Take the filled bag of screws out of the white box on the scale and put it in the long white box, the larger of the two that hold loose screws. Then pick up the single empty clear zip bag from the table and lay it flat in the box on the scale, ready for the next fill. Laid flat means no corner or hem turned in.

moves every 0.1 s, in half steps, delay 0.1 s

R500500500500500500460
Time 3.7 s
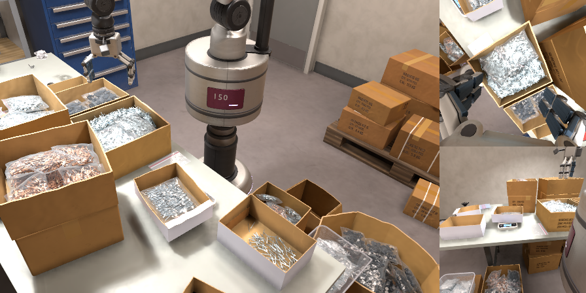C538 R417643512500600500400500500120e471530549

R506502495500498500460
R518504487497496500460
R540508473495494497460
R566512460492490497460
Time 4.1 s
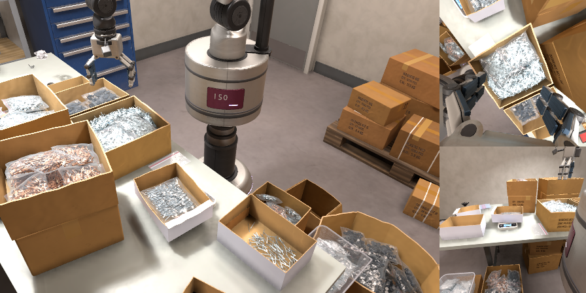C538 R420644509501600498400501498104e473529549

R588518443489484496460
R605522432488480495460
R612524428486480493460
R615524425485480492460
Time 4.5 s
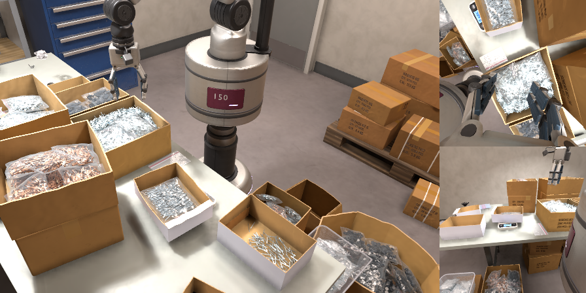C538 R440648497504600491401503486066e480528544

R617524424485480492500
R618524423484480493500
R617524424484480493500
R618524426485478492500
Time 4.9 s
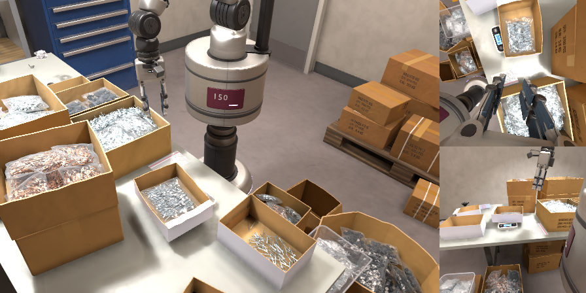C538 R463653482510598482404505472036e487528538

R617524424485478492500
R617524424485480492500
R615524425484480493500
R617524424484478493500
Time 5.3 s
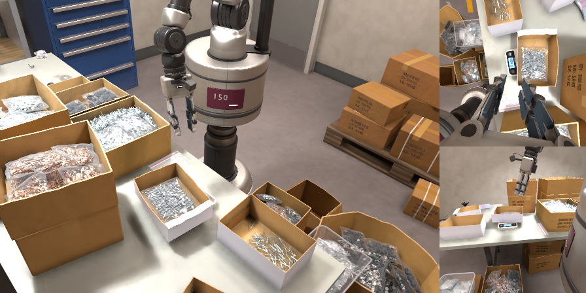C538 R486658467518595475409506458036e494531529

R617524424484478493500
R617522421485480492500
R614522424485480492500
R617524424485478492500
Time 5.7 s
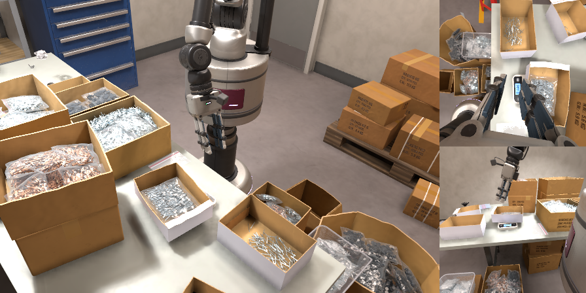C538 R509662452526592469417505445036e502537519

R618524423484478493500
R615522422484480493500
R612528425484480493500
R603536430486482493500
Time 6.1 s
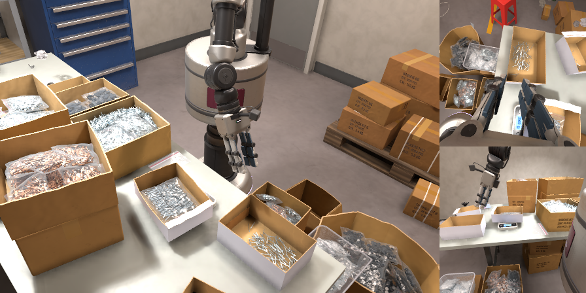C538 R532668437534587464425502433036e512546510

R587550439489486493500
R563560451493492495500
R538558468495496497500
R522546479
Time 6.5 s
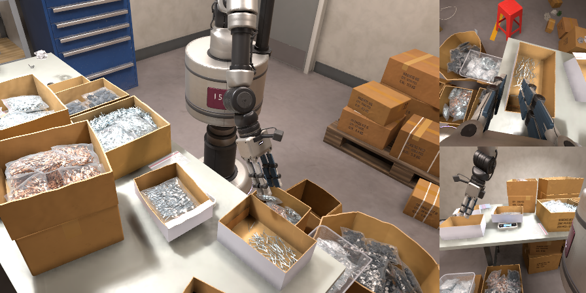C538 R546679428539584463430501428036e519559501

R508526488
R503510495
hold
R500500500
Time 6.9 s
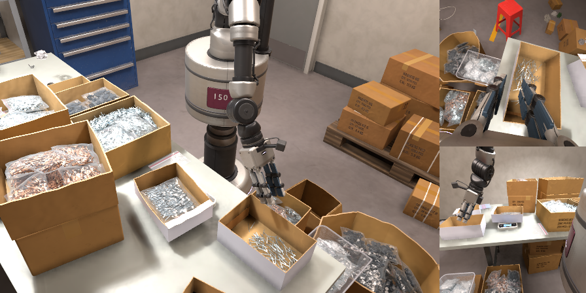C538 R547682426539584462431500428036e519562499

hold
R499502498
R500512500
R502526499
R503544497
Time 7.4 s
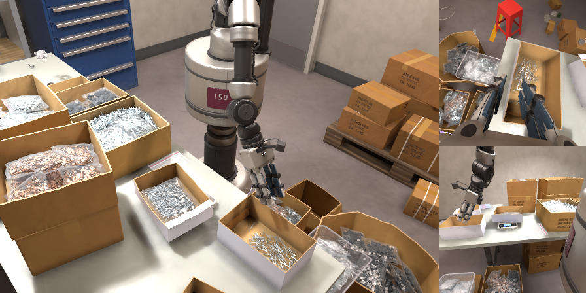C538 R547684426539584462430500428036e519564499

R503554495
R503560495
R502558496
R502548496
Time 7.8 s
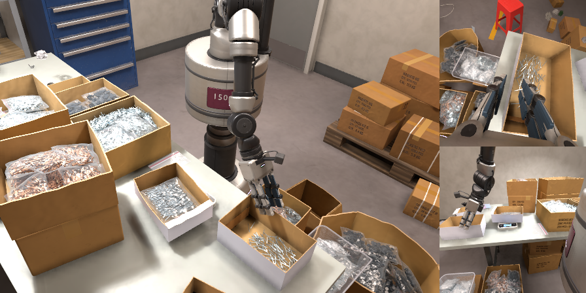C538 R548696425539584462431500428036e520573495

R502532496
R502516499
hold
hold
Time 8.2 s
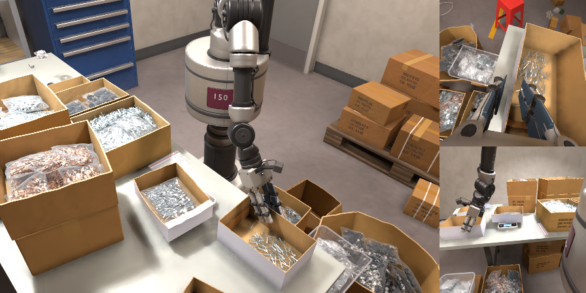C538 R548700425539584462430500428036e520577494

R500498500500500500464
hold
hold
hold
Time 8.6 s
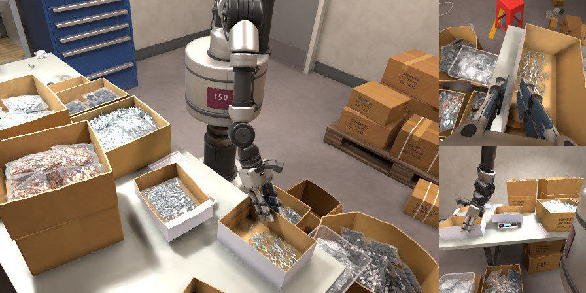C538 R548700425539584462430500428020e520577494

hold
hold
hold
R500500500
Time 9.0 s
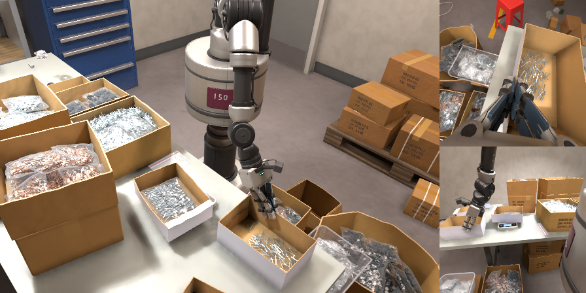C538 R548700425539584462430500428003e520577494

hold
hold
R502486499501500502500
R503474500504500505500
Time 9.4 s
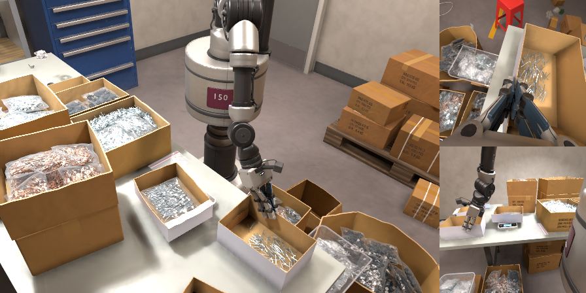C538 R548700425539584462430500428002e520577494

R506462498511500509500
R510460497515498514500
R511456488514498517500
R514456488513498518500
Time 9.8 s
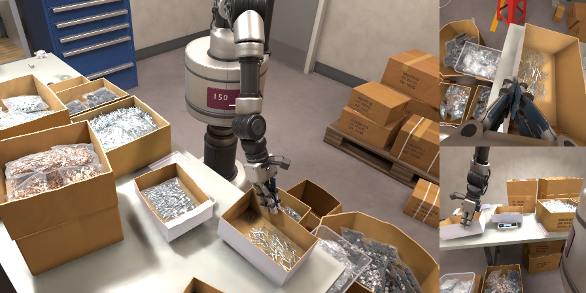C538 R549692425531591472431502428003e524571496

R510452494518500521500
R508450503523498527500
R505446512529498531500
R502446524533498535500
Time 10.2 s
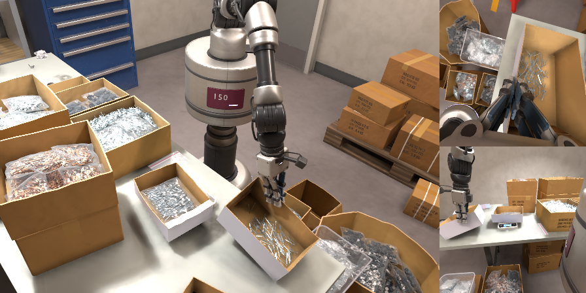C538 R550682426512599490430501428003e531570497

R497448539537498540500
R490454556539498543500
R488462566539498543500
R484472577541498541500
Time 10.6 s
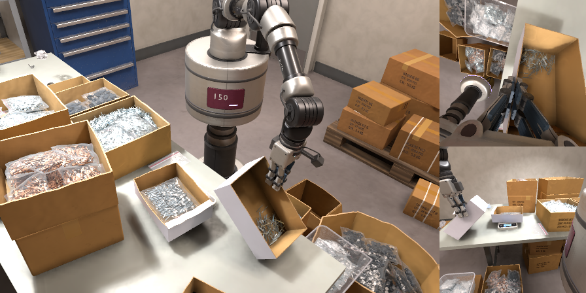C538 R549673435482597517430500429003e539578497

R484482580538498538500
R486490564530498529500
R491494545520498517500
R497498521509498508500
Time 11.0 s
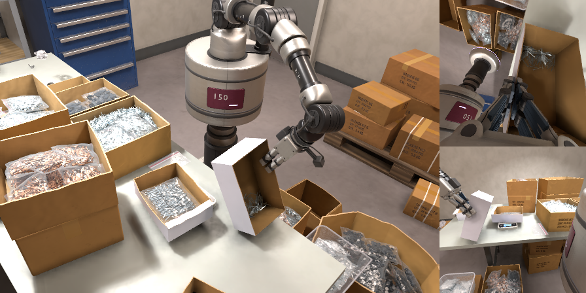C538 R546670448462585537430500428003e545586497

R501500504503500500500
R505500488495500494500
R507504471487500488500
R510506450475500477500
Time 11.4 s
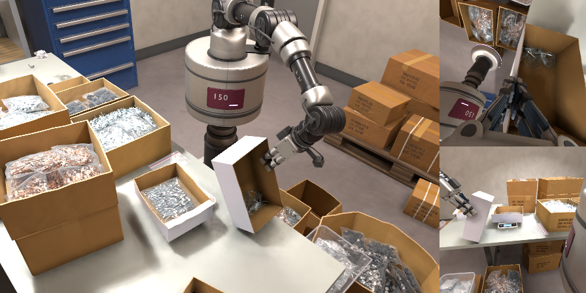C538 R546671447465587535431501428003e544585497

R515510432467500468500
R516516426462500462500
R517526430461500460500
R513536441459502459500
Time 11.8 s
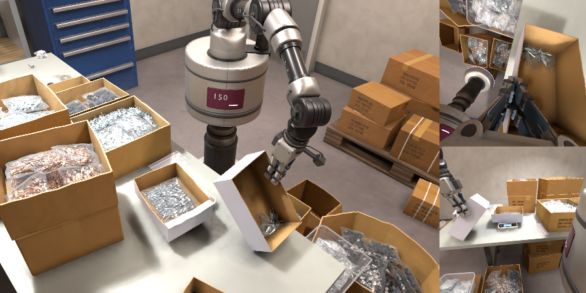C538 R549674433490599511431501427003e537575497

R511544451461502460500
R504554465461502460500
R500556476463502463500
R494550490471504469500
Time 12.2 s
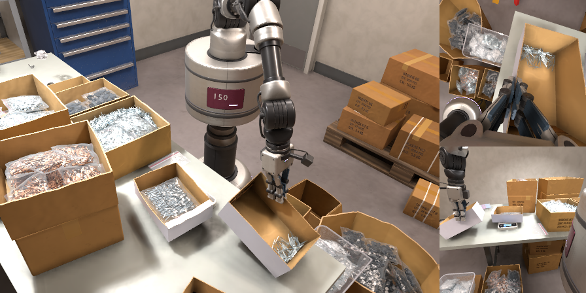C538 R551685425520596482432501427003e528569497

R490540498479504478500
R491538505484502485500
R491538508484500485500
R491540508486500483500
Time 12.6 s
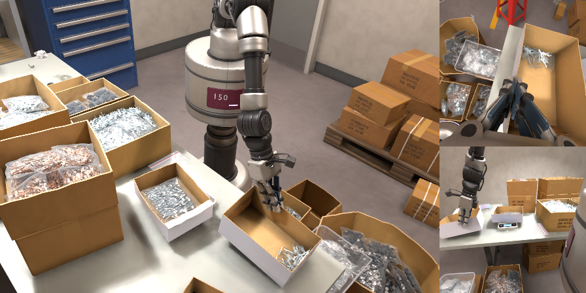C538 R550692424533589468431500428003e523571496

R489540509487502485500
R494536508492502491500
R498528504
R503514500
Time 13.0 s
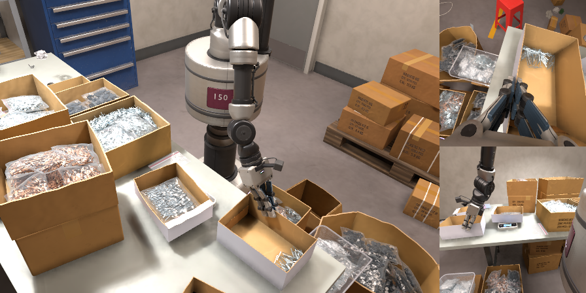C538 R548699425539584462430500428003e520576494

hold
R501502502500500500500
hold
hold
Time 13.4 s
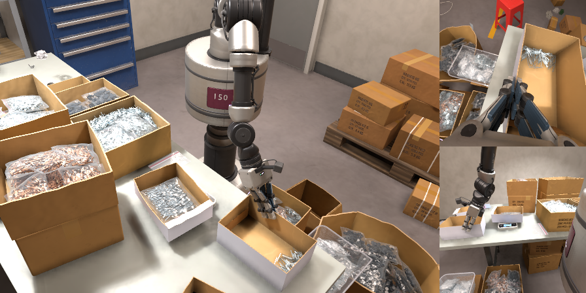C538 R548700425539584462430500428003e520577494

hold
R501502502500500500524
hold
hold
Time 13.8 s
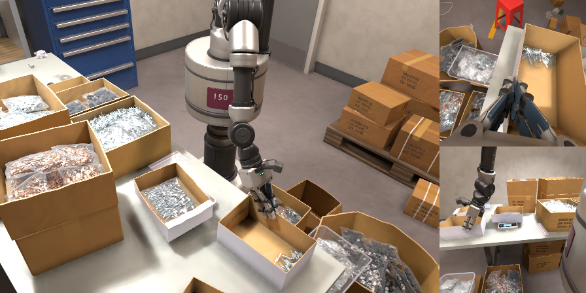C538 R548700425539584462430500428009e520577494

hold
hold
hold
R498494501
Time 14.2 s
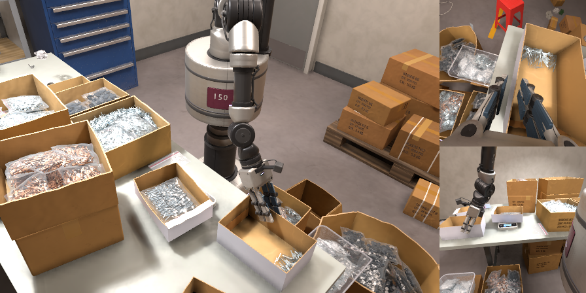C538 R548700425539584462430500428030e520577494

R495482504
R492462506
R489438512
R476424515501500502540
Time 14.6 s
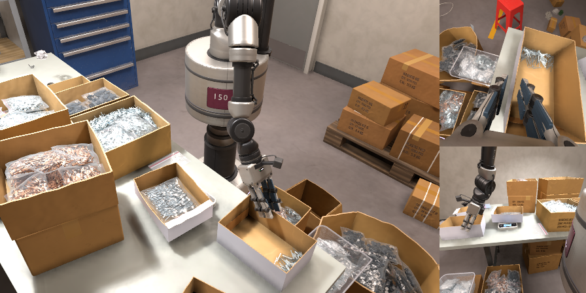C538 R547693426539584462430500428030e519571496

R456424519507502505540
R426442521512504508540
R395470522517506514540
R372492523521508519540
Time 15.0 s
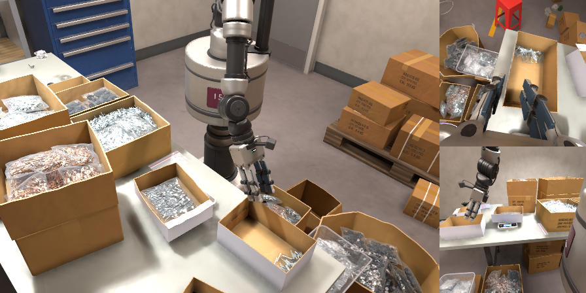C538 R534681430534588466429501430050e513559501

R361500522524510522540
R359502523525510520536
R359502523524510522500
R358502524525510523500
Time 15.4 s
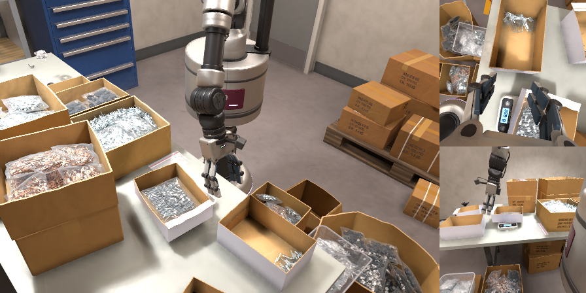C538 R507681435520596479424502434085e503558502

R359500523525510523500
R366502522524508522500
R377502519521508519500
R401502516517506517500
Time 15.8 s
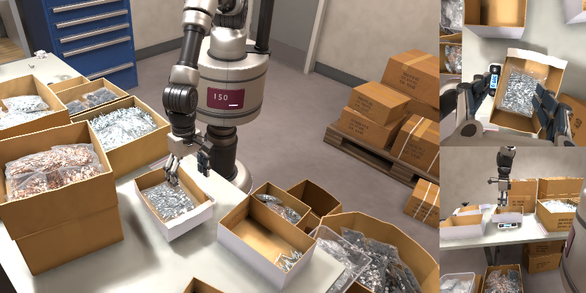C538 R481681439506600494421501439095e493562502

R433500510513506512500
R464502507
R484502503
hold
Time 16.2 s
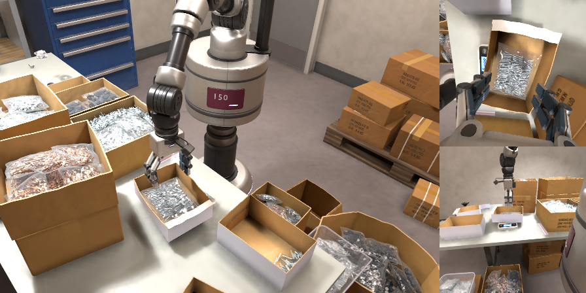C538 R471681441501600500419501441095e490565502

R500500500501500502500
hold
hold
R501512502
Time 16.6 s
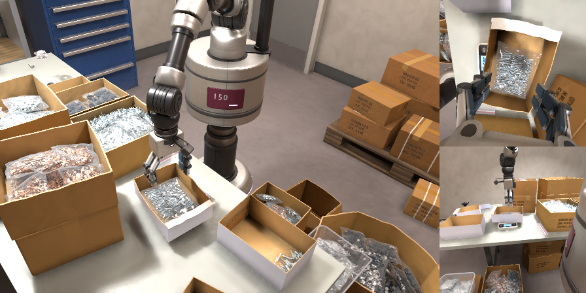C538 R471681441500600500419500441095e490565502

R504524502
R507548502
R507566499
R506580500
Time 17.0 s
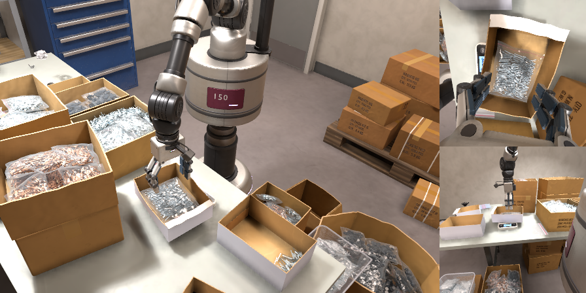C538 R472689441500600500419500441095e490571499

R503580500
R500564500
R500546500
R500530500
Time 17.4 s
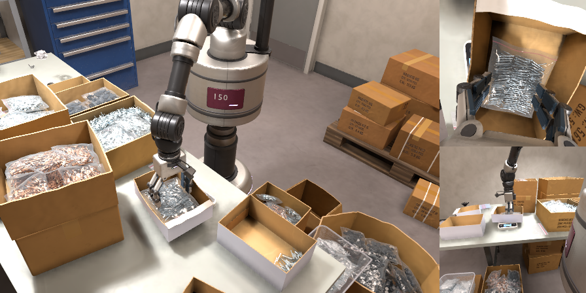C538 R473702441500600500419501441095e490580496

R501524502
R501518502
R501512502500500500490
R501506502500500500490
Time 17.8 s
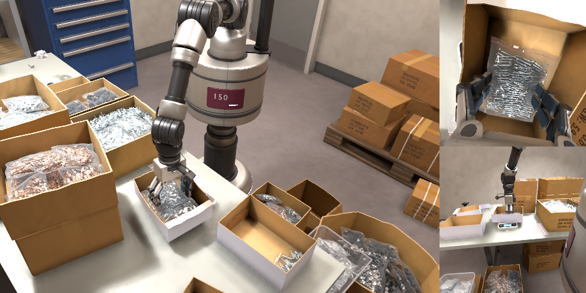C538 R472705441500600500419500441094e489582496

R501500502500500500490
R501500502502500499490
R503498503502500499490
R501498504502500499490
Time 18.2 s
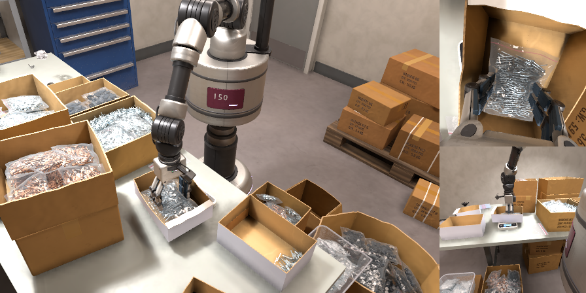C538 R472704441500600500419500441077e490582496

R501498504500500500490
R500500503500500500490
R501500502500500500490
R501502502502500499490
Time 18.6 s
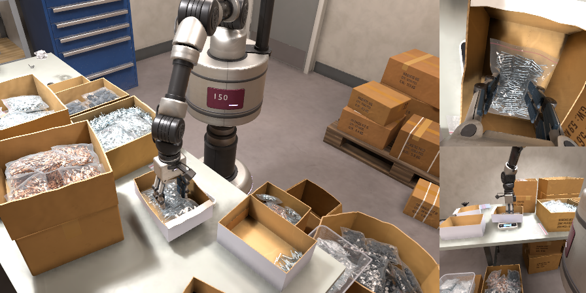C538 R473703441500600499419499441062e490581496

R501502502503500500490
R498502501503500500490
R501502502500500500490
R500504503500500500490
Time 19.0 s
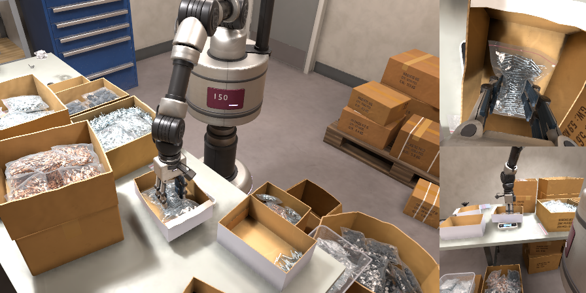C538 R472703441500600500419500441045e490581496

R501504502500500500490
R501504502502500499490
R501504502502500499490
R500502503502500499490
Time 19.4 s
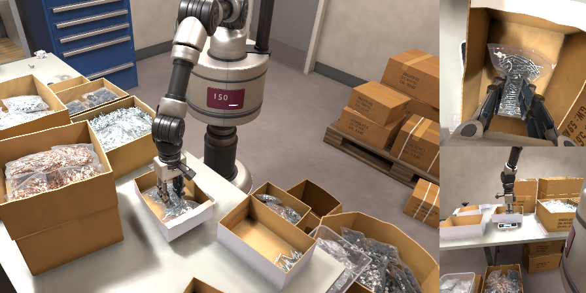C538 R473703441500600500419500441031e490581496

R500504503500500500490
R500502503500500500490
R501502502500500500490
R501502502502500499490
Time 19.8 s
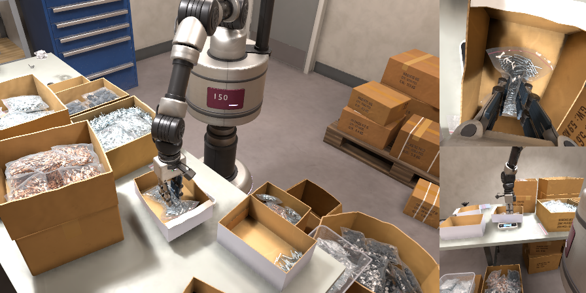C538 R472703441500600499419500441018e490581496

R501502502502500499491
R501502502500500500492
R500502500501500502494
R500502500501500502495
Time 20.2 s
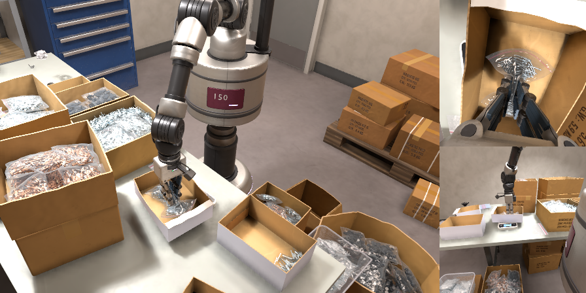C538 R473703441500600500419500441009e490581496

R500502500
hold
R500496500
R500486500
